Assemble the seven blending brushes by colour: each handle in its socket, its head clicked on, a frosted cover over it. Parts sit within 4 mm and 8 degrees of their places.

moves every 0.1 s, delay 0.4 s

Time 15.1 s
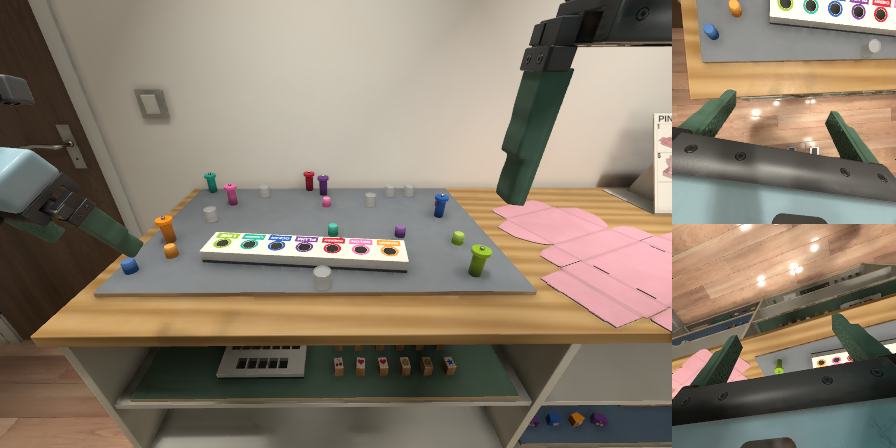C529 R543518290500600501400500507110e603500261 L427546319512588546597500475110e365538259 E505530

R503503502501507501500
R505503503501510501500e505506501
R506504505501513502500e507509502
R507506506502516503500e509510501
R508507506502518503500e510511500
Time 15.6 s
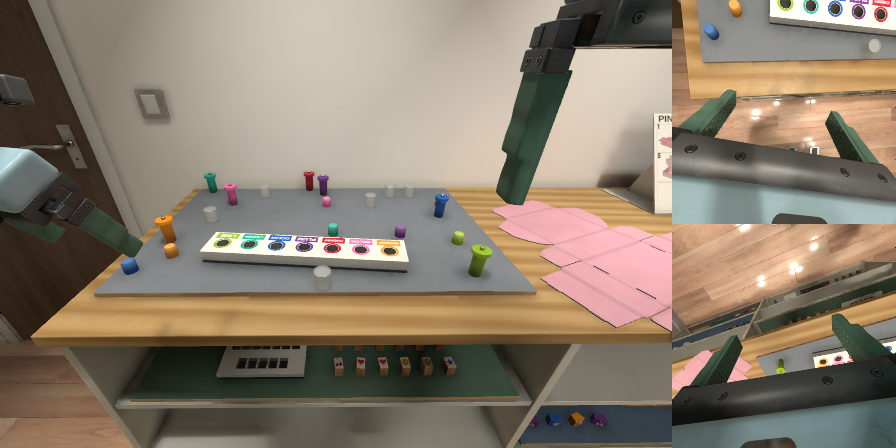C529 R544519291500600502401499512110e604500260 L427546319512588546597500475110e365538259 E505530

R509508507502520503500e510511499
R511509508502523503500e512512498
R512509508502525504500e513513498
R513510508502527505500e514514497
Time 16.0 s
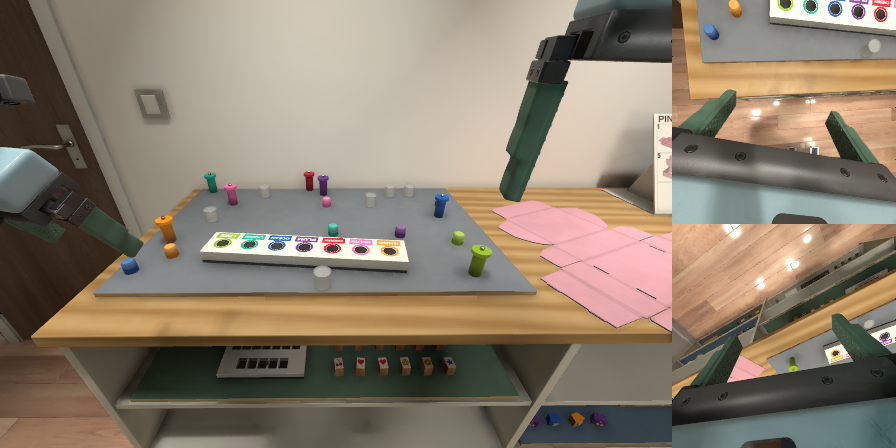C529 R546521293497600504405496532110e608505261 L427546319512588546597500475110e365538259 E505530

R513511508502529505500e514516497
R514511508502530506500e514516496
R515511509502531507500e515517495
R516512509502532507500e515517494
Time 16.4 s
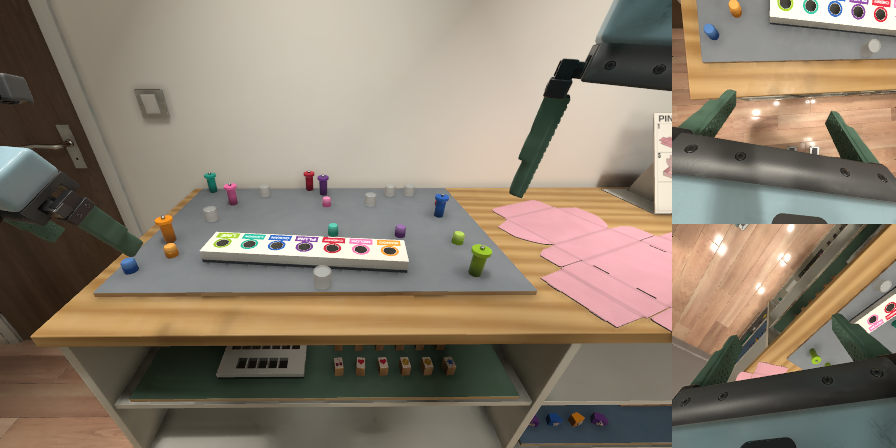C529 R551525296493599509423489563110e613510260 L427546319512588546597500475110e365538259 E505530

R517512508502533507500e514516493
R517512508502534508500e514515491
R517511507502535508500e514516491
R518511506501534509500e513515490
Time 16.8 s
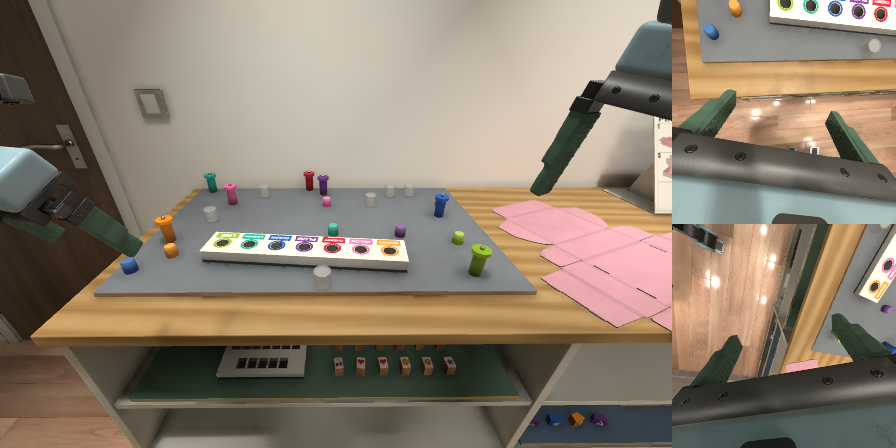C529 R557530300490598516460481590110e620517258 L427546319512588546597500475110e365538259 E505530

R518511506501533509500e513515489
R518511506502533509500e511516491
R517510505502532509500e511515490
R517510504502531510500e511514488
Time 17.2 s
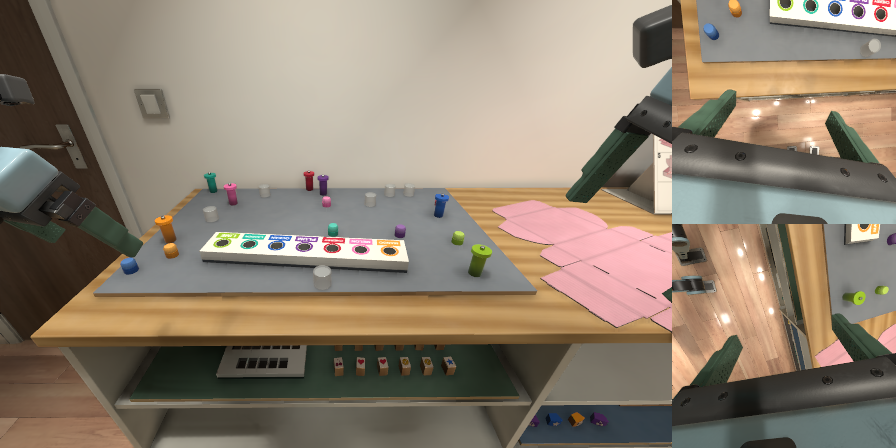C529 R564534303488596524506477597110e624523255 L427546319512588546597500475110e365538259 E505530

R516509503502530509500e510512488
R516508502502528509500e509511488
R515507502502526509500
R514507502502523508500
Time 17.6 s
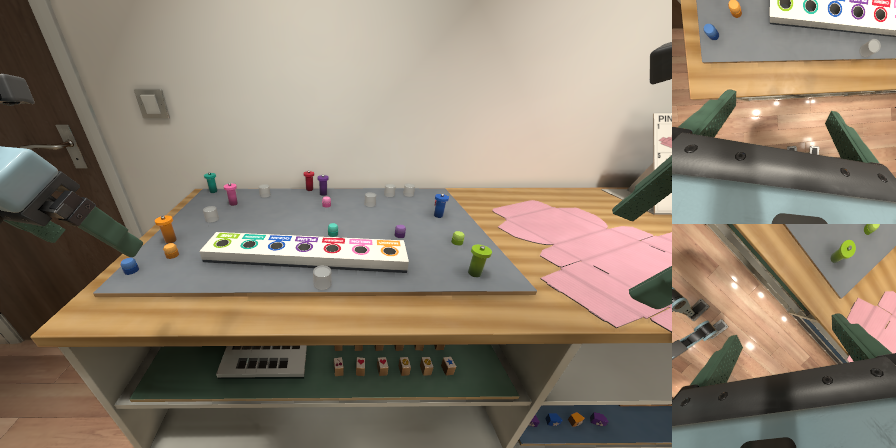C529 R572539305489594532554479582110e630529250 L427546319512588546597500475110e365538259 E505530

R512506501501521507500
R511505500501519507500
R510504501502517506500e505509493
R509504500502514505500
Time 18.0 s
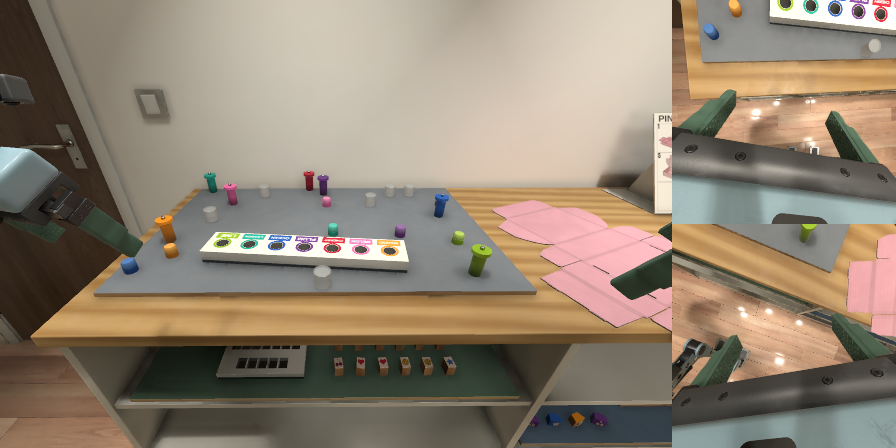C529 R579543307491591540587488547110e635535244 L427546319512588546597500475110e365538259 E505530

R507503500501511504500
R505502500501508503500
R503501500501505502500
R502501500500503501500
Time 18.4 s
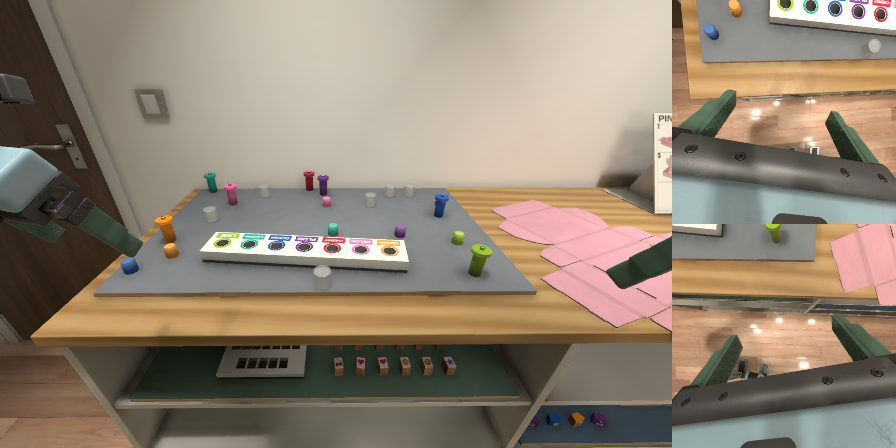C529 R583545307493589544597495524110e636537241 L427546319512588546597500475110e365538259 E505530

hold
hold
hold
B504501500
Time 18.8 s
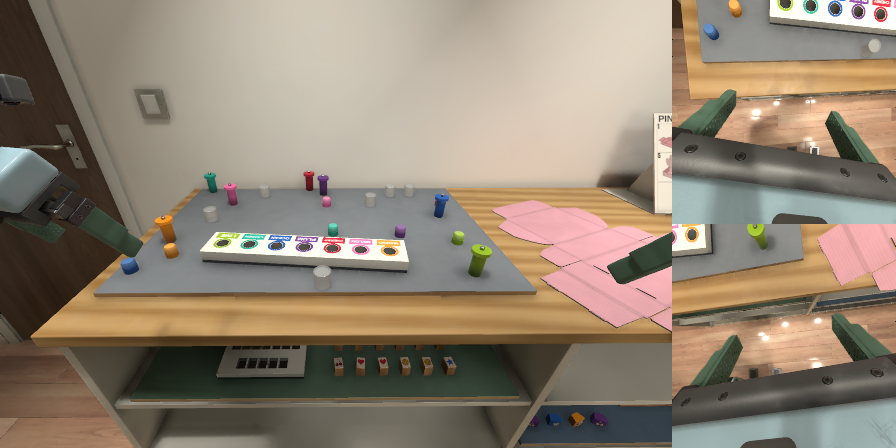C529 R586546307495588547599500510110e638538239 L427546319512588546597500475110e365538259 E505530

B513504499
L500501502 B526507498
B538510498
B547512498
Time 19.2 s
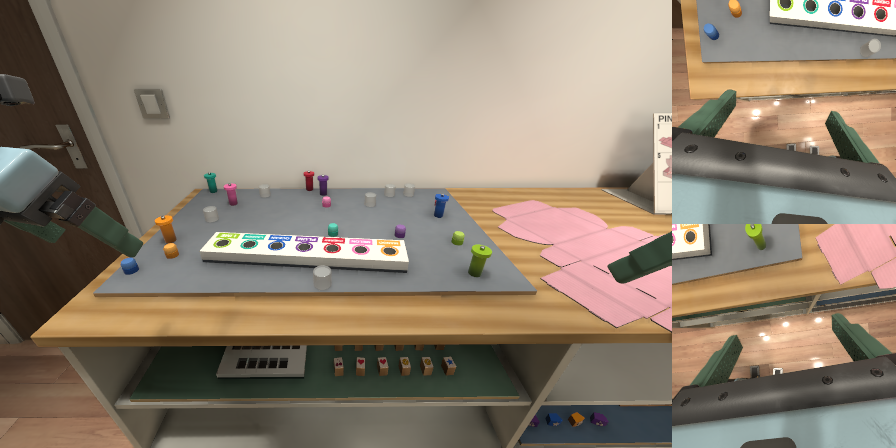C529 R586546307495588547600500510110e638538239 L427546319512588546597500475110e365538259 E505530

B554514497
B559516497
B561517497
B561516497
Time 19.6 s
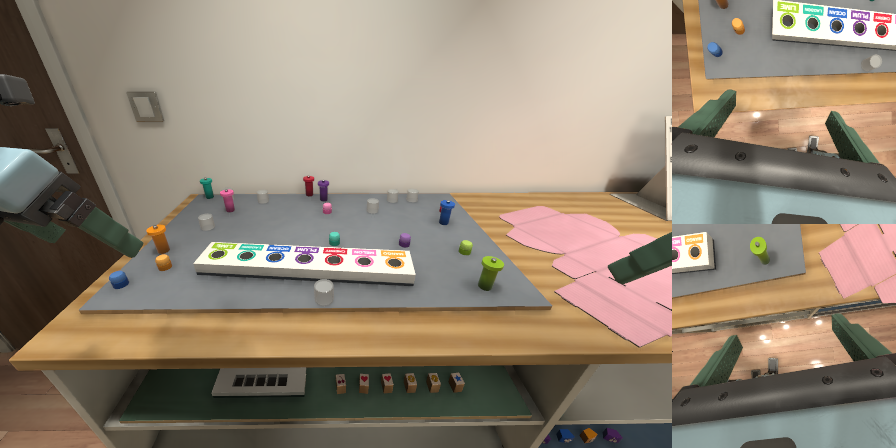C529 R586546307495588547600500510110e638538236 L427546319512588546597500475110e365538257 E505530

B559515496
B554514497
B546512497
B536510498
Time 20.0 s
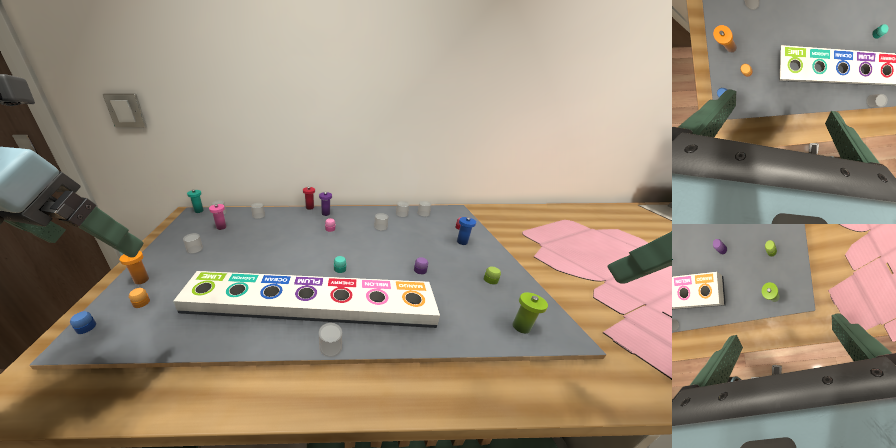C529 R586546307495588546600500510110e638538235 L427546319512588546597500475110e365538256 E505530

B525507499
B513504500
hold
hold
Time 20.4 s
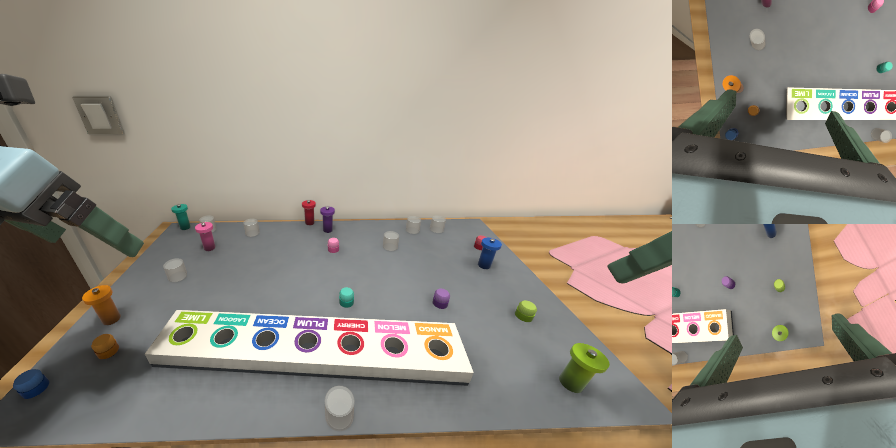C529 R586546307495589546600500510110e638538236 L427546319512588545597500475110e365538257 E505530

R500499498
hold
hold
hold
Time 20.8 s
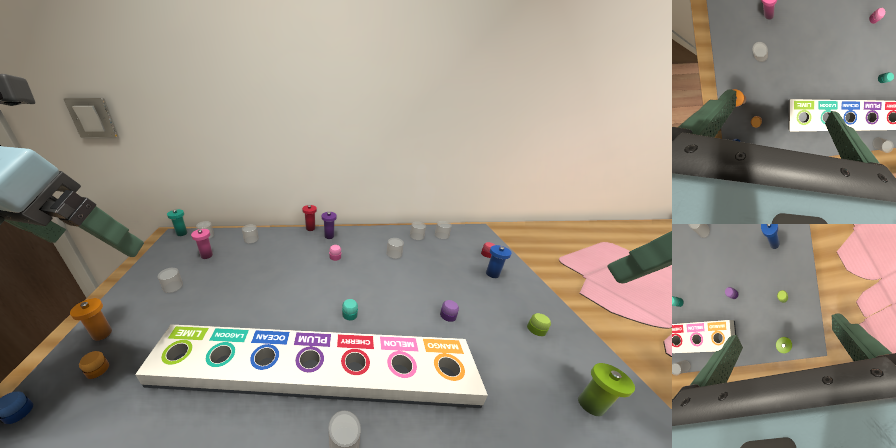C529 R586546307495588546600500510110e638538239 L427546319512588546597500475110e365538260 E505530

hold
E501502
E506517
E513542
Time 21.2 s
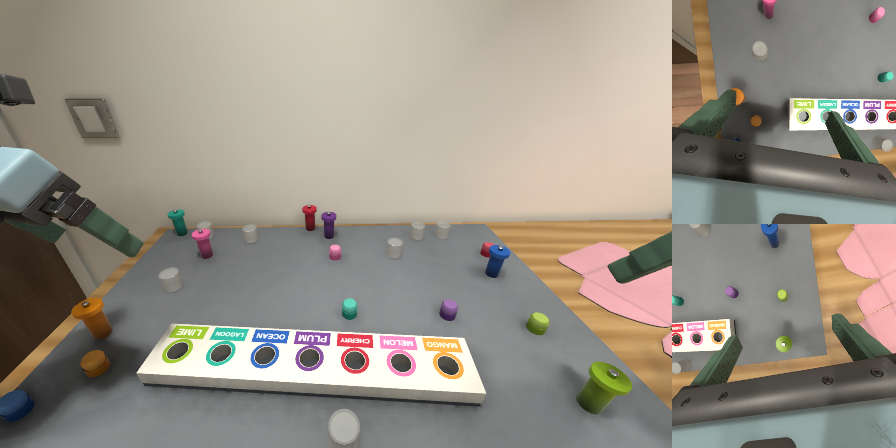C529 R586546307495588546600500510110e638538239 L427546319512588546597500475110e365538260 E505530

E519561
E520562
E514543
hold
hold
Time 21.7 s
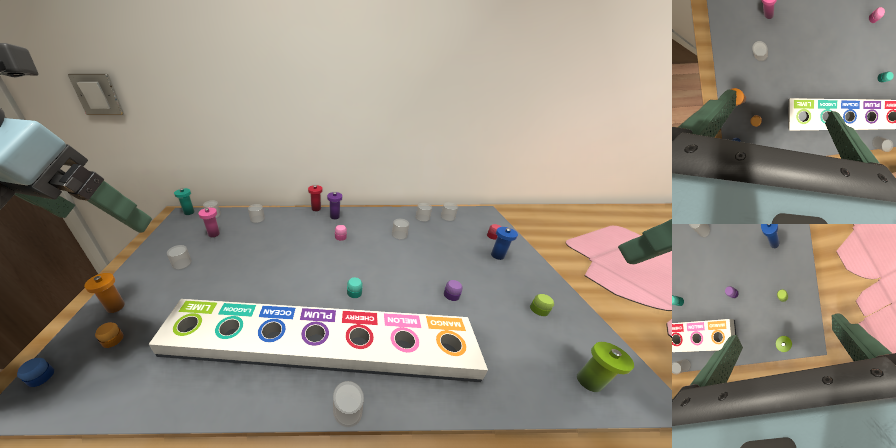C537 R589543304497588547600500506110e638535234 L431543323514588545596500471110e366535267 E507537

hold
hold
hold
hold
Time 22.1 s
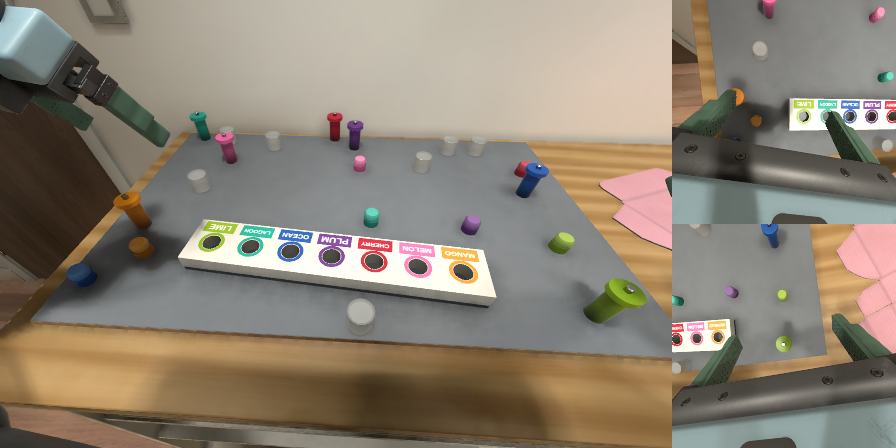C545 R593540301499588547600500501110e638532229 L435540328516588544594500466110e368532275 E510546

R500502505500500500460 L506502506501500500460
R500505512500499500460 L514504514501501499460
R500509523500498500460 L525507525502502499460
R500511530501498500463 L533508533503503498460
R500512534 L538510537504503498474
R499513534501498500500 L538510538504503498500
